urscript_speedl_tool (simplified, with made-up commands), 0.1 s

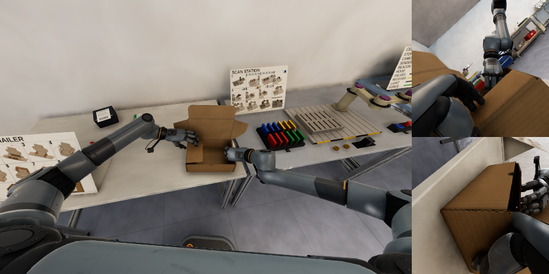R 143 630 417, 4 72 69, -100 1 5, 4, tips 18 40 122, 25 60 122, 6 61 123, -14 62 121. L -82 572 429, 52 85 9, -85 52 4, 58, tips 17 -10 124, 27 -85 125, 6 -84 125, -16 -85 121. Base. Head 4 50. Camera 665, 0 76 65, 100 0 0

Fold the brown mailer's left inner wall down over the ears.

right: speedl(in_tool([0.000, 0.000, 0.000, 0.00, 0.00, 0.00]), a=5)
right: rq_move(255)
right: set_thumb([0.000, 0.000, 0.000])
right: set_index([0.000, 0.000, 0.000])
right: set_middle([0.000, 0.000, 0.000])
right: set_ring([0.000, 0.000, 0.000])
left: speedl(in_tool([-0.002, 0.015, 0.034, -0.52, 0.00, 0.07]), a=5)
left: rq_move(100)
left: set_thumb([0.000, 0.000, 0.000])
left: set_index([0.000, 0.000, 0.000])
left: set_middle([0.000, 0.000, 0.000])
left: set_ring([0.000, 0.000, 0.000])
set_base([0.000, 0.000, 0.00])
set_head([0.00, 0.00])
